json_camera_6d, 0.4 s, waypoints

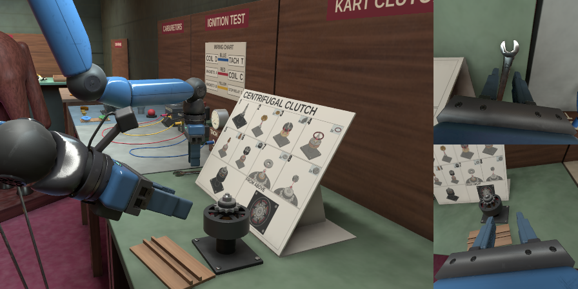R -66 87 566, 71 35 60, 57 21 -80, 44. L -72 52 1186, -2 97 25, -23 -25 94, 30. Base. Camera 1234, 2 -97 -25
{"right": {"position": [-0.066, 0.087, 0.566], "rotation": [0.410, -0.911, 0.048, 0.567, 0.213, -0.796], "gripper": 0.044}, "left": {"position": [-0.072, 0.052, 1.186], "rotation": [-0.972, 0.041, -0.229, -0.232, -0.247, 0.941], "gripper": 0.030}, "base": [0.000, 0.000, 0.000]}

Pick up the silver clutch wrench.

{"right": {"position": [-0.066, 0.087, 0.566], "rotation": [0.411, -0.910, 0.049, 0.566, 0.213, -0.796], "gripper": 0.044}, "left": {"position": [-0.073, 0.080, 1.194], "rotation": [-0.973, 0.043, -0.228, -0.231, -0.250, 0.940], "gripper": 0.027}, "base": [0.000, 0.000, 0.000]}
